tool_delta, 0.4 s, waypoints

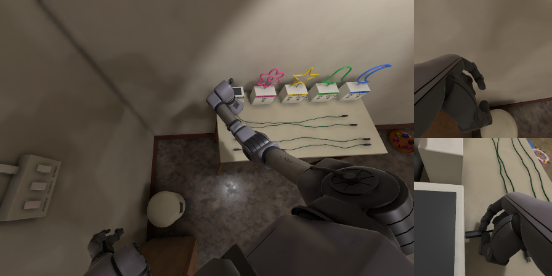R 157 794 500, -11 94 33, 87 25 -41, 0, tips 13 41 106, 21 54 110, 5 45 63, -12 43 56, -28 40 51. L -361 689 -121, 7 89 45, 95 -19 24, 10, tips 15 -29 109, 22 -64 109, 5 -44 74, -11 -40 67, -27 -38 60. Base. Head -38 69. Camera 826, 0 93 36, 100 0 0

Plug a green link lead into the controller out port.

R512489500502501498500t505512493i499483488m500500500r500500500l500500501 L504500501500500500501t500500500i500500500m500500501r500499500l500500500 B500500501
